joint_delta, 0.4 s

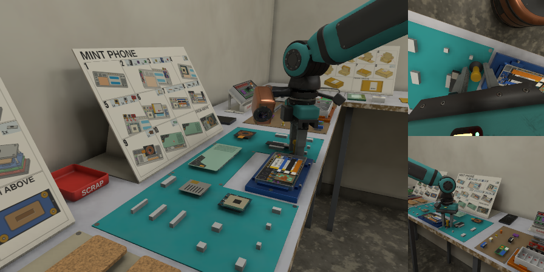R joints 33 -3 118 0 65 -63, 508 -291 17, 0 0 -100, -50 87 0, 33. Camera 406 419 275, 44 -84 -31, -89 -46 0

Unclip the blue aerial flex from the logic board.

R499483471505540512531
